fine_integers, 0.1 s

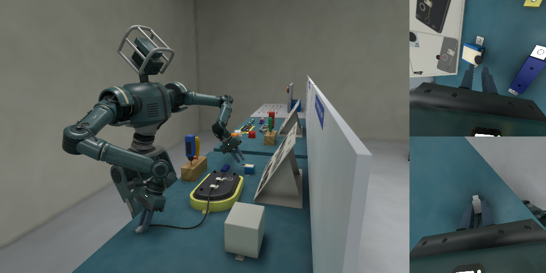R 404 -424 16, -13 -39 -91, -95 30 0, 17. L 472 219 67, 56 12 -82, -80 -18 -57, 19. Base. Camera 1015 -925 524, -54 80 -25, 83 55 -4
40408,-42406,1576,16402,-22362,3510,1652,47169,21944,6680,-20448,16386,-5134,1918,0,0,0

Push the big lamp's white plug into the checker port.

40748,-42283,3296,16712,-22168,3580,0,47167,21947,6681,-20448,16386,-5134,1918,6,-10,0
